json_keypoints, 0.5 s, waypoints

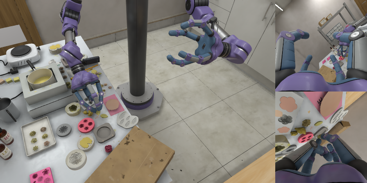R 674 -379 67, 73 24 -64, 60 23 76, 0, tips 0 34 120, 12 -1 181, 0 47 179, -12 0 181. L 707 -34 376, -12 -96 24, -99 13 2, 113, tips 0 66 179, 66 0 178, 0 -67 178, -66 0 179. Camera 1259 -336 765, -66 18 -73, 26 97 0
{"right": {"points": [586.7, -407.5, 144.3, 667.8, -381.2, 59.3, 679.9, -376.7, 74.6], "thumb": [0.0, 33.7, 120.1], "index": [12.4, -1.2, 181.0], "middle": [-0.3, 46.8, 179.0], "ring": [-12.1, 0.5, 181.0]}, "left": {"points": [720.9, 81.4, 347.1, 640.6, -25.8, 377.4, 773.0, -42.6, 375.0], "thumb": [0.0, 66.5, 178.7], "index": [65.8, 0.1, 178.2], "middle": [-0.1, -66.6, 178.2], "ring": [-66.4, 0.1, 178.5]}}

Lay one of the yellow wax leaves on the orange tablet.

{"right": {"points": [539.7, -366.3, 133.3, 615.0, -325.0, 48.9, 626.5, -318.8, 64.7], "thumb": [0.0, 33.6, 120.2], "index": [1.9, -0.7, 175.2], "middle": [-0.3, 46.4, 179.1], "ring": [-1.8, -0.1, 175.7]}, "left": {"points": [720.9, 81.1, 347.0, 640.6, -26.0, 377.6, 773.2, -42.8, 374.8], "thumb": [0.0, 66.7, 178.7], "index": [66.7, 0.5, 178.2], "middle": [-0.1, -67.2, 178.2], "ring": [-67.2, 0.1, 178.6]}}
